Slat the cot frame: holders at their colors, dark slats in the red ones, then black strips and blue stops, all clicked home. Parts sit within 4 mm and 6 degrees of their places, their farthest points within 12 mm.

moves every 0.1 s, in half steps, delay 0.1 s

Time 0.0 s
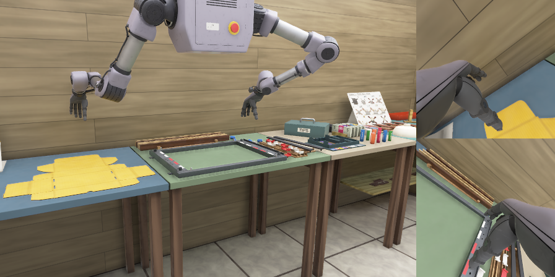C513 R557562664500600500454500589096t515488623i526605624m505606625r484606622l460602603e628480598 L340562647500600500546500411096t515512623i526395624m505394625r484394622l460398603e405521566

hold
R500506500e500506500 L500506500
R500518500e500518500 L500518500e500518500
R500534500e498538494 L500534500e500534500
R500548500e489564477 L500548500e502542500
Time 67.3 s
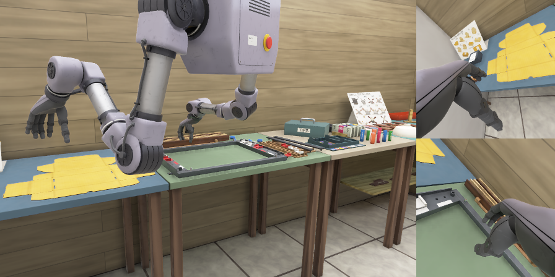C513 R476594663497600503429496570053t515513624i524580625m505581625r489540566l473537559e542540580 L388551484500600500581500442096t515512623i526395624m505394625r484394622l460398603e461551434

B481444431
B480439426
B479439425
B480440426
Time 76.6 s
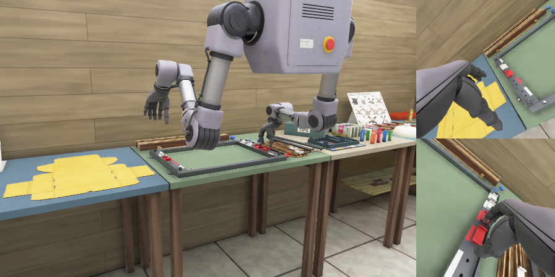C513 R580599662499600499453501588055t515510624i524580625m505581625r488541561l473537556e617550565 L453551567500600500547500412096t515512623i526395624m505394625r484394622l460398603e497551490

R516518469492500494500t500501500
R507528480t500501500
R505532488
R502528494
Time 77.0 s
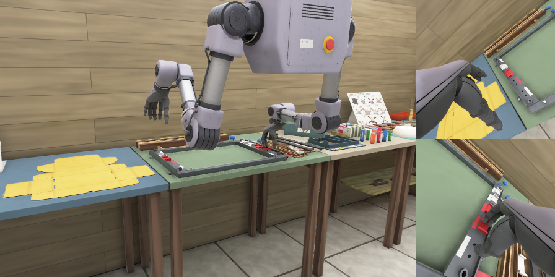C513 R584602655503600494453506588053t515512624i524580625m505581625r489540566l473538559e619551561 L453551567500600500547500412096t515512623i526395624m505394625r484394622l460398603e497551490

R504532492498500498500
R507540488
R505538486i500502500
R507540484i500504501m500504502
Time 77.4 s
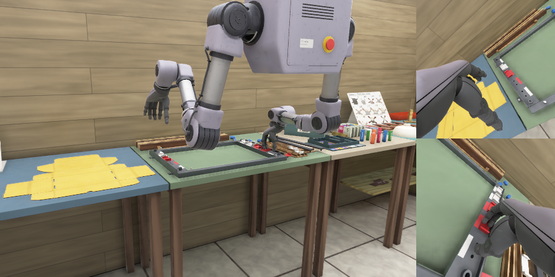C513 R583605656502600497453504588050t515513624i523578625m505578624r489540566l473538559e619551559 L453551568500600500547500412096t515512623i526395624m505394625r484394622l460398603e497551490

Ri500505501m500505502
R509538482490500495500i501506502m500506503
Ri501507502m500507503
Ri501508502m500508503
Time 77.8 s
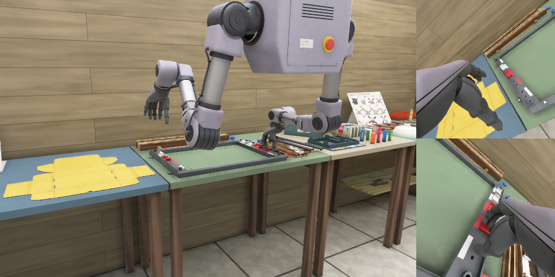C513 R583605656501600499452502588049t515513624i523577624m505577624r489540566l473538559e620551559 L453551568500600500547500412096t515512623i526395624m505394625r484394622l460398603e497551490

R507536484i501509502m500508503
R507530486i501509502m500509503
R507518488i501510502m500509503
R506496494m500509503
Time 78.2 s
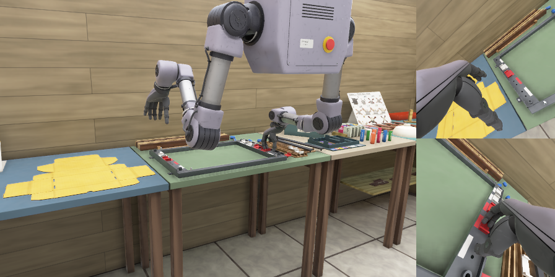C513 R584605656501600498452502588050t515513624i523578625m505578625r489540566l473538559e620551559 L453551568500600500547500412096t515512623i526395624m505394625r484394622l460398603e497551490

R508474502i501508501m500508502
R527454519496496498500i500504500
R552448533500492500500i500496499m500497499
R576464540504490502500i499494499m500494498
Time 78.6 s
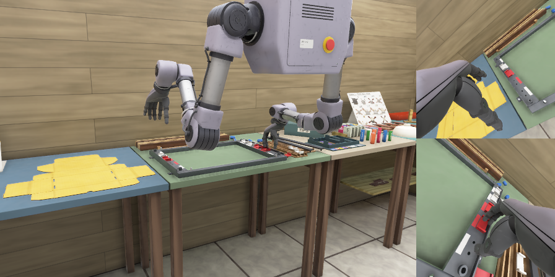C513 R586600656502600495452506587059t515513624i524587627m505587627r489540566l473538559e623551561 L453551567500600500547500412096t515512623i526395624m505394625r484394622l460398603e497551490

R582482540504490504500m500494498
R584494542506490504500m500497499
R586500545506490504500i500499500
R588508543506488504500
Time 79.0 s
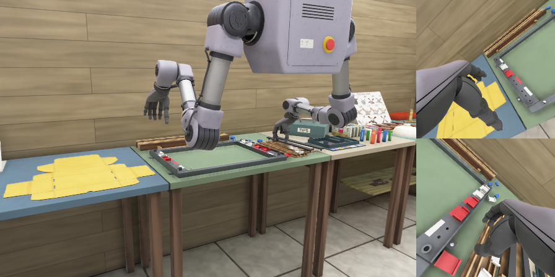C513 R603594665501600498445502584053t515513624i524581626m505581625r489540566l473538559e640545569 L453551567500600500547500412096t515512623i526395624m505394625r484394622l460398603e497551490

R580514540506490504500
R562516531504492502500
R539516520504496502500
R520510509502498500500
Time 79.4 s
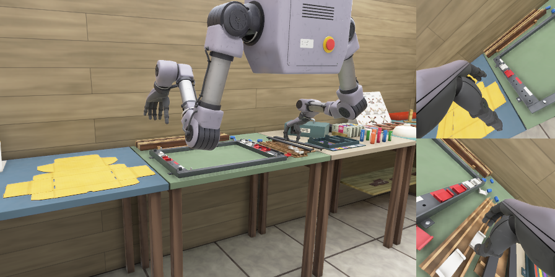C513 R619597673498600502439498579053t515513624i524581626m505581625r489540566l473538559e651537576 L453551567500600500547500412096t515512623i526395624m505394625r484394622l460398603e497551490

hold
hold
hold
hold
hold
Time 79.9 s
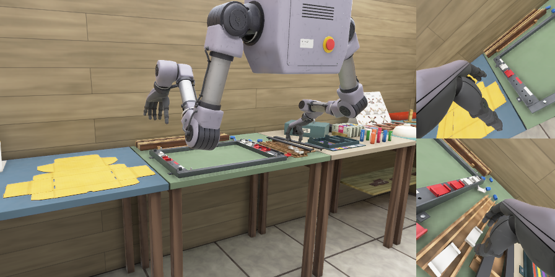C513 R621598675498600502439497579053t515513624i524581626m505581625r489540566l473538559e652536577 L453551567500600500547500412096t515512623i526395624m505394625r484394622l460398603e497551490

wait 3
R498510500
R498522498502500500500
R496534498
R498540498502500500500
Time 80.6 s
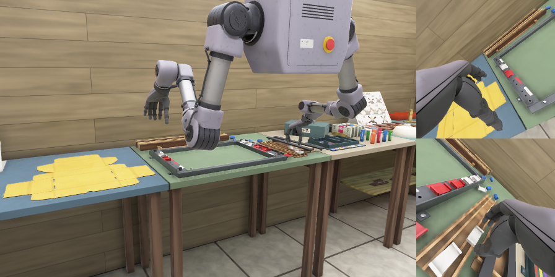C513 R621600675498600503439496579053t515513624i524581626m505581625r489540566l473538559e651537577 L453551567500600500547500412096t515512623i526395624m505394625r484394622l460398603e497551490

R498534500
R500522500
hold
hold
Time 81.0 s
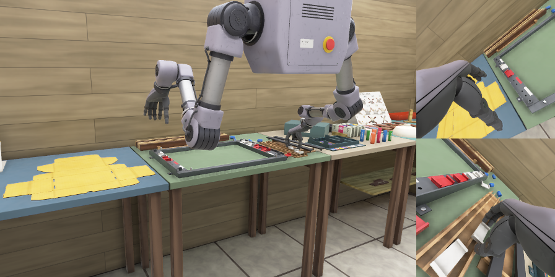C513 R621607674498600504439496579053t515513624i524581626m505581625r489540566l473538559e647538577 L453551567500600500547500412096t515512623i526395624m505394625r484394622l460398603e497551490

hold
Rt500504500i500497500m500497500
R500504498t500505500i500495500m500495500
Ri500495499m500495500
Rt500505500i499494499m500495500
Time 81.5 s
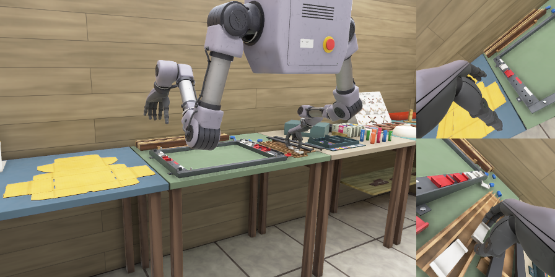C513 R621607674498600503439496579050t515513624i523578626m505578625r489540566l473538559e647539577 L453551567500600500547500412096t515512623i526395624m505394625r484394622l460398603e497551490

Ri499495500m500495500
Rm500495500
Rt500501500i500502500m500495500
Rm500495500
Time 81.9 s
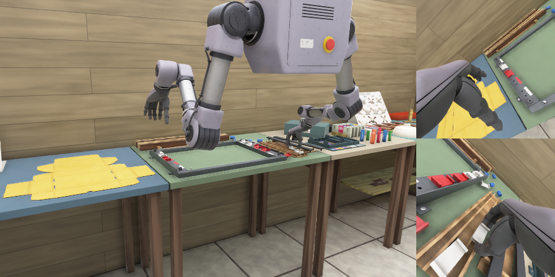C513 R621607674498600503439496579045t515513624i523574626m505572625r489540566l473538559e647539577 L453551567500600500547500412096t515512623i526395624m505394625r484394622l460398603e497551490

Rt500510499i500494499m500497499
Rt501528495i499485497m500490496r500500498l500500498
Rt503544486i498478494m500483492r500500497
Rt504547484i498478494m500481492l500500497
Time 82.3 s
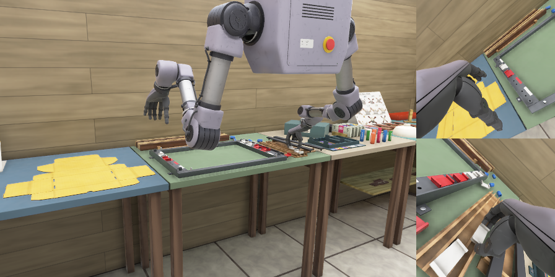C513 R621607674498600503439496579042t515514624i523572625m505570625r489540565l473538559e647539577 L453551567500600500547500412096t515512623i526395624m505394625r484394622l460398603e497551490

R498500500t505546483i498477493m500479491r500500497
R498490500r500500497l500500498
R496470498l500500498
R494444494t507545483r500500497l500500498
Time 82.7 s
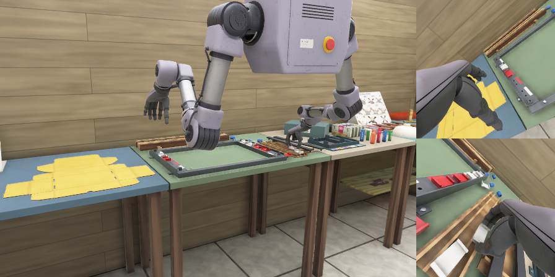C513 R620606674498600503439496579040t514516624i523571625m505570625r489540561l473538556e648539577 L453551567500600500547500412096t515512623i526395624m505394625r484394622l460398603e497551490

R481438481
R458444464m500478491r500501497l500501498
R438464451
R429482442
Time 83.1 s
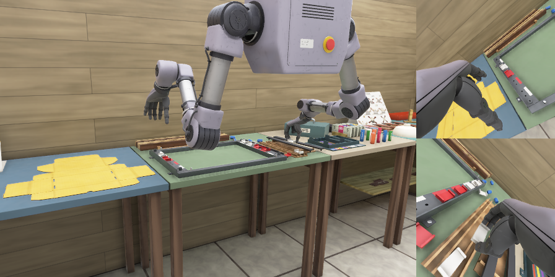C513 R618596672498600504439496579040t514516624i523572625m505570625r489540559l473538554e653538572 L453551567500600500547500412096t515512623i526395624m505394625r484394622l460398603e497551490

R425494438r500501499l500501498
R427502440498500502500
R427512442
R433528444
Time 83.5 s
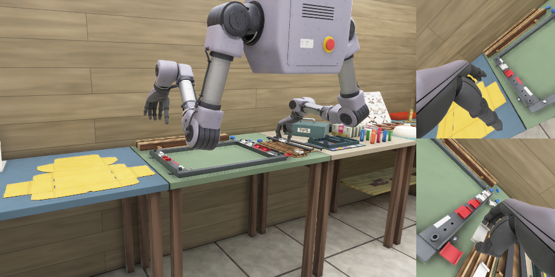C513 R603592659498600504439496579040t515516624i523572625m505570625r488542557l472539551e646545562 L453551567500600500547500412096t515512623i526395624m505394625r484394622l460398603e497551490

R446536455
R465536472
R485526489
R496514498
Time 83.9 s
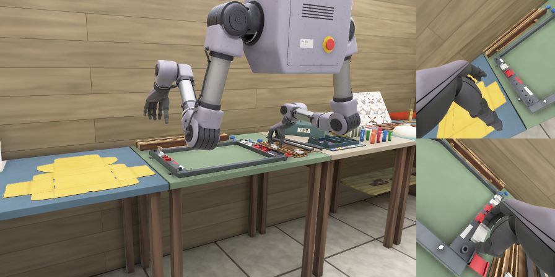C513 R589598649497600503439496579040t515516624i523572625m505570625r488542556l472540551e634550553 L453551567500600500547500412096t515512623i526395624m505394625r484394622l460398603e497551490

R500504500
hold
hold
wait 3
R500504502496504502500
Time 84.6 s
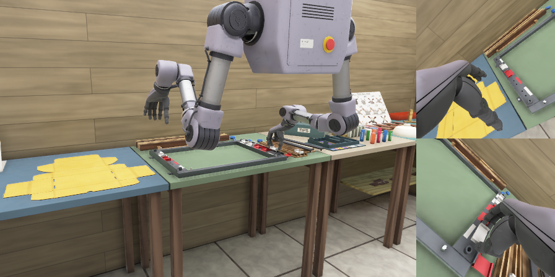C513 R589600648497600503439496579040t515516624i523572625m505570625r488542556l472540551e633551552 L453551567500600500547500412096t515512623i526395624m505394625r484394622l460398603e497551490

R500508506494506506500
R500514508493506510500
R500518506493506510500
R502520504496504506500
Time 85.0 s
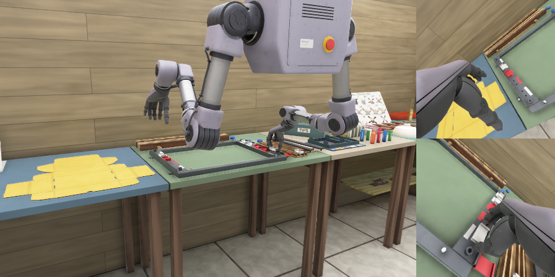C513 R589602649493600500441496581040t515516624i523572625m505570625r488542556l472540551e634550554 L453551567500600500547500412096t515512623i526395624m505394625r484394622l460398603e497551490

R500518502
R500518498
R498518496
R498518496498500500500
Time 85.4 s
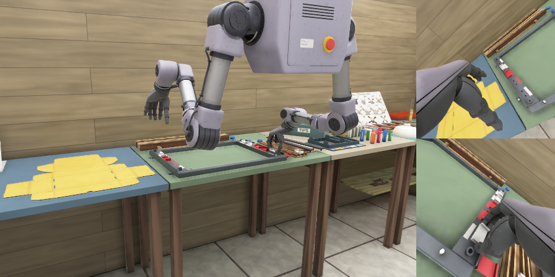C513 R589604650491600498443496582040t515515624i523570625m505568625r488542556l472540551e634550555 L454551567500600500547500412096t515512623i526395624m505394625r484394622l460398603e497551490

hold
hold
R498504496t506547483i498479494m500481492r500501499l500501500
R498494496
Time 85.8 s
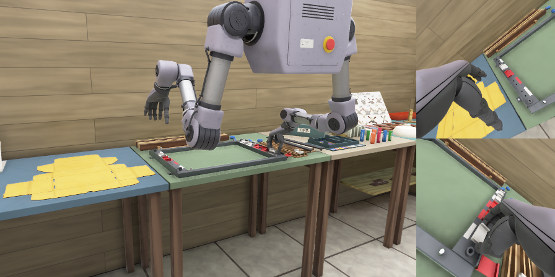C513 R589604650491600498443497582040t515515624i523570625m505568625r488542556l472540551e634550555 L454551567500600500547500412096t515512623i526395624m505394625r484394622l460398603e497551490

R498486496
R498480498
hold
R500494500
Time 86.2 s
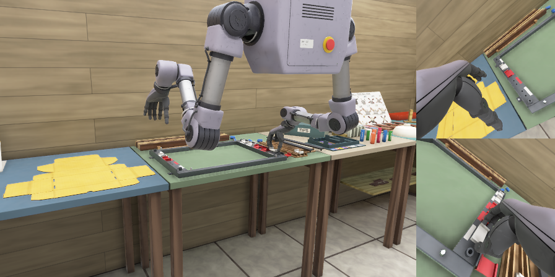C513 R589602649491600497443497582040t516515624i523571625m505569625r488543555l472540551e634550555 L453551567500600500547500412096t515512623i526395624m505394625r484394622l460398603e497551490

hold
hold
hold
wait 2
R502506502498498506500
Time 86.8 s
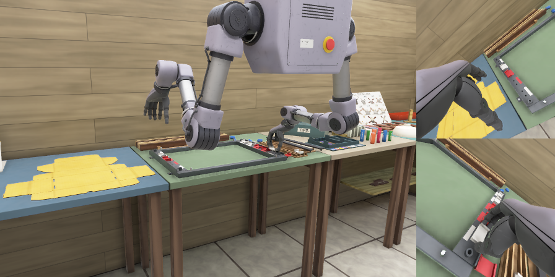C513 R589601649491600497443497582040t516515624i523571625m505569625r488543555l472540551e635550555 L453551567500600500547500412096t515512623i526395624m505394625r484394622l460398603e497551490

R502512502495498510500
R504516504497498510500
R502518502
R500516500
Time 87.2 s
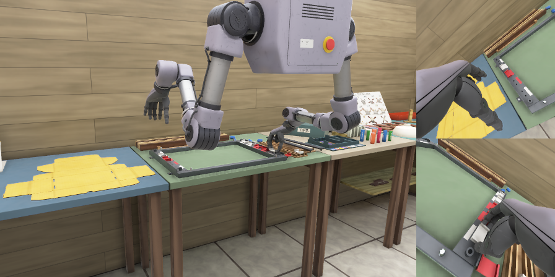C513 R589604650485599496442495581040t516515624i523571625m505569625r488543555l472540551e637549557 L453551567500600500547500412096t515512623i526395624m505394625r484394622l460398603e497551490

R498516498498500502500
hold
hold
hold
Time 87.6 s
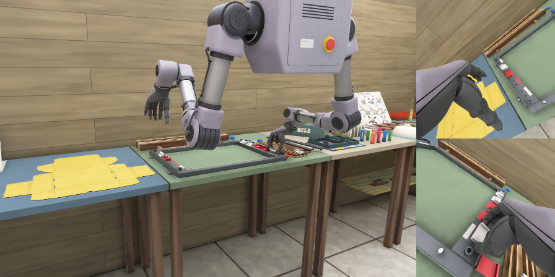C513 R589604650484599495442495581040t516515624i523571625m505569625r488543555l472540551e638549557 L454551567500600500547500412096t515512623i526395624m505394625r484394622l460398603e497551490

R496516496
R496518496
R494518496t504547483i498478493m500480491
R494520496
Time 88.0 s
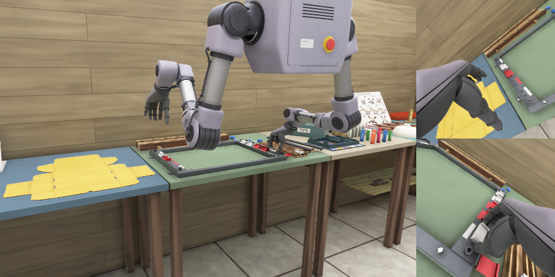C513 R590604650484599495442495581040t516515624i523570625m505568625r488543555l472540551e638549557 L454551567500600500547500412096t515512623i526395624m505394625r484394622l460398603e497551490

hold
hold
hold
R494508494
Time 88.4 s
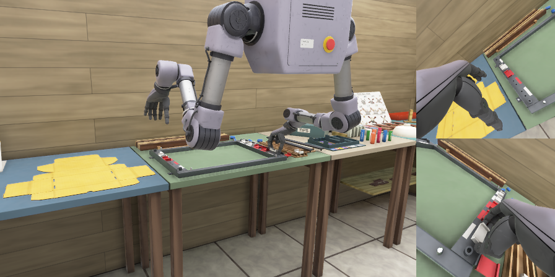C513 R589605650484599495442495581040t516514624i523570624m505568624r488543555l472540551e637549557 L454551567500600500547500412096t515512623i526395624m505394625r484394622l460398603e497551490

R494498494
R494490496
R496484498
R498486500
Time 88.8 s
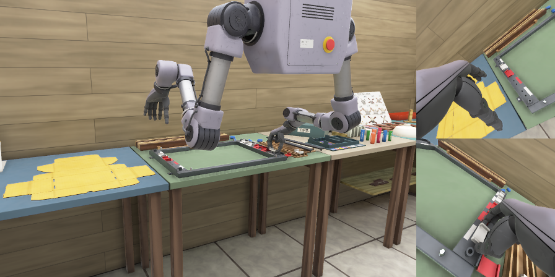C513 R589603650484599495442495581040t515515624i523570625m505569624r488543555l472540551e638549557 L453551567500600500547500412096t515512623i526395624m505394625r484394622l460398603e497551490

R502494500
hold
hold
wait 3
R498500500502500494500
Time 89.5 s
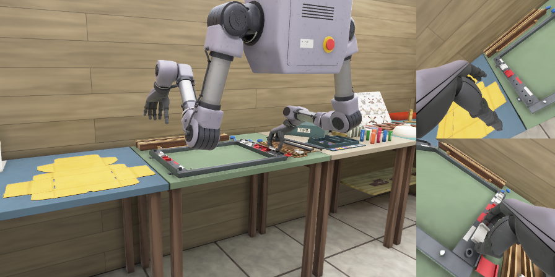C513 R589602650484599495442495581040t515515624i523570625m505569624r488543555l472540551e638549557 L453551567500600500547500412096t515512623i526395624m505394625r484394622l460398603e497551490

R498500498505502488500
R494502498507504482500
R492504496509504476500
R490506495512504471500
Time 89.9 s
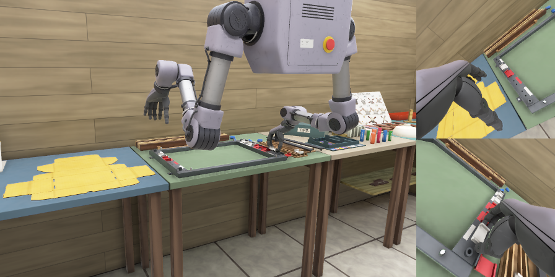C513 R589602649494600499443497582040t515515624i523570625m505569624r488543555l472540551e634550555 L453551567500600500547500412096t515512623i526395624m505394625r484394622l460398603e497551490

R492508496511504473500
R496512498507504480500
R498514498505502488500
R500512500
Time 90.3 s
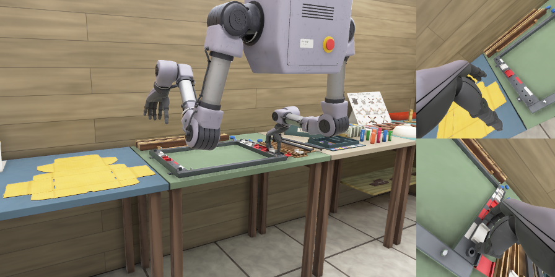C513 R588604649510599505445501584040t515515624i523570625m505569624r488543555l472540551e623552551 L453551567500600500547500412096t515512623i526395624m505394625r484394622l460398603e497551490

R500512498
Rt507546483i498478493
hold
hold
R500504498t503525495i499488497m500489496
